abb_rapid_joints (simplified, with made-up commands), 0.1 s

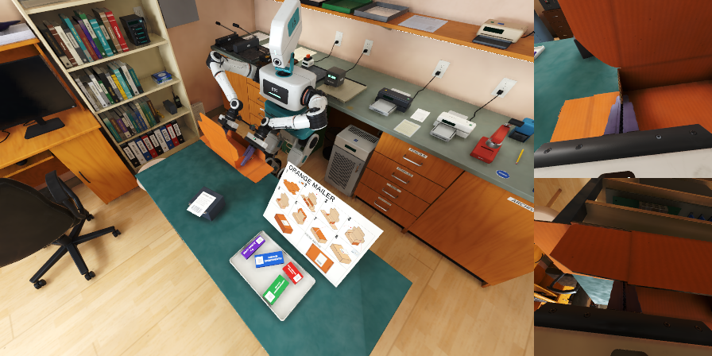R joints 120 20 -126 114 -121 61 -73, 555 -90 20, 68 -2 -73, 3 100 0, 2. L joints 111 35 -123 123 -145 68 107, 561 139 20, 80 -1 -60, -1 -100 0, 3. Torso joints 258. Base. Camera 1071 855 920, -45 -46 -77, -70 72 -2
T_ROB_R: MoveAbsJ [120.3,20.3,-126.3,113.9,-120.8,61.1,-72.7], v10, fine, tool0;
T_ROB_R: g_MoveTo 2.3;
T_ROB_L: MoveAbsJ [110.7,35.2,-122.8,123.3,-144.7,68.4,107.0], v10, fine, tool0;
T_ROB_L: g_MoveTo 2.7;
Set_torso [257.8];
Set_base [0.0,0.0,0.0];

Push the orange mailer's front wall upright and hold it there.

T_ROB_R: MoveAbsJ [120.0,20.2,-126.4,113.1,-119.4,60.4,-74.0], v50, fine, tool0;
T_ROB_R: g_MoveTo 0.0;
T_ROB_L: MoveAbsJ [109.8,35.0,-123.4,123.2,-146.4,68.4,107.5], v50, fine, tool0;
T_ROB_L: g_MoveTo 0.2;
Set_base [0.2,0.0,0.0];
